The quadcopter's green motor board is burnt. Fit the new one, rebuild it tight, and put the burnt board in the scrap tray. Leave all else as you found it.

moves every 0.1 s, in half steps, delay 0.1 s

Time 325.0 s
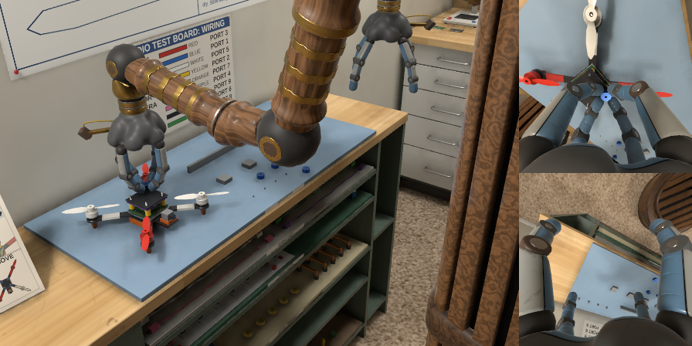C529 R581635619500600500417500444195t500390679i609500679m500609679r391500679e670576565 L429661527500600500411500546019t500519679i519499679m499481679r480500680e510603462

Lt500503500m501496500
L500498498500496500500
L500498498500462500500
L500500498500424500500i501501500
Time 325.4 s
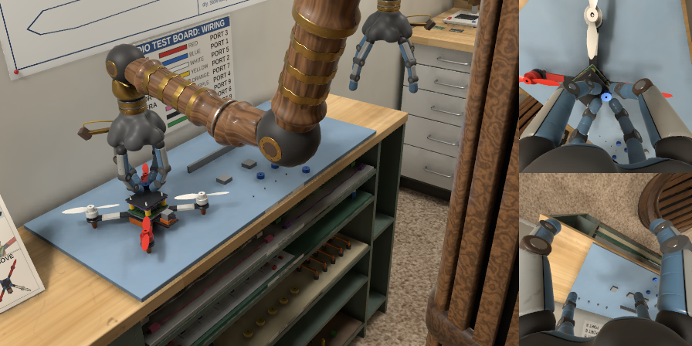C529 R581635619500600500417500444195t500390679i609500679m500609679r391500679e670576565 L429661527500600500410500545028t500523679i523499679m500476679r476500679e510603462

L500500498500406500500e508494519
L500498498500402500500
L502498500500402500500
L500500498500402500500
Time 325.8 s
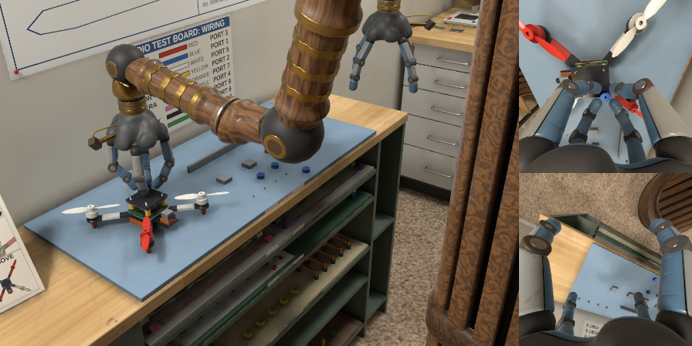C529 R581635619500600500417500444195t500390679i609500679m500609679r391500679e670576565 L429661527500600500402500481028t500523678i524500679m500476679r476500679e512602464

L500500498500402498500
L498498496500400498500e510492525
L500498498500400500500
L500500498498402500500
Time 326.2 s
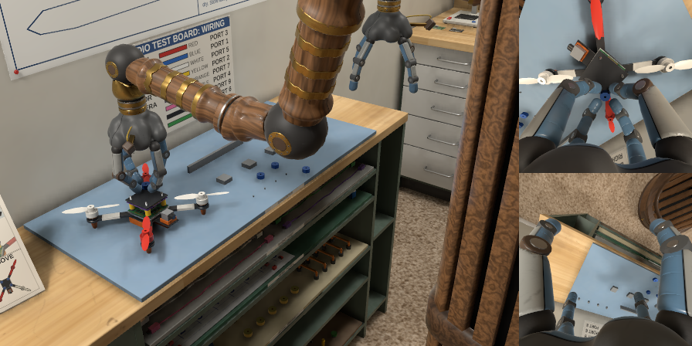C529 R581635619500600500417500444195t500390679i609500679m500609679r391500679e670576565 L429661527500600501442501419028t500523678i524500679m500476679r476500679e514602467

L500500498500402500500
L500498498500400500500e512490527
L500498496500398500500
L500498498500398498500
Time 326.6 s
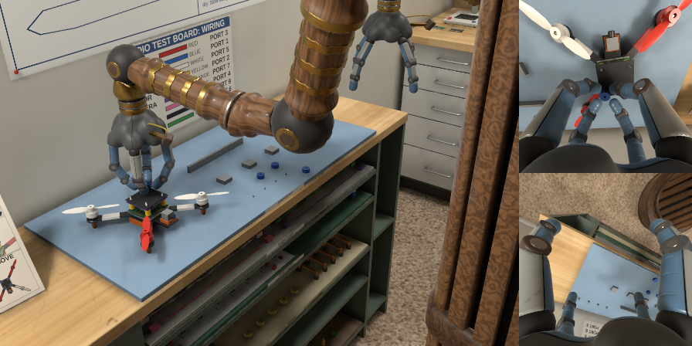C529 R581635619500600500417500444195t500390679i609500679m500609679r391500679e670576565 L429661527500600500514500401028t500523678i524500679m500476679r476500679e517600471

L498500498500398498500
L498498498498398500500e514484540
L500500496498398500500
L502498498500396500500
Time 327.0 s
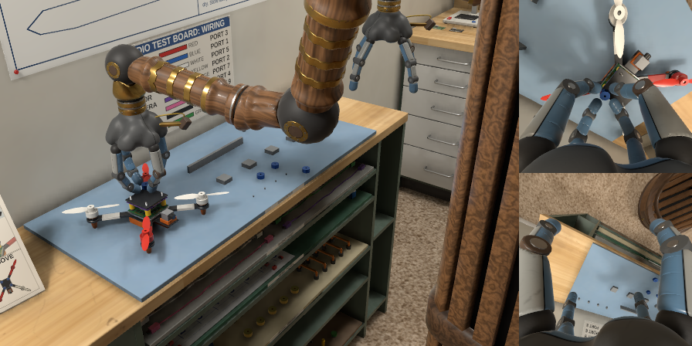C529 R581635619500600500417500444195t500390679i609500679m500609679r391500679e670576565 L429661527500600500580500439028t500523678i524500679m500476679r476500679e520598477

L500498498500394500500e516476544
L498498498500392500500
L500498498500392500500
L500500496498392500500
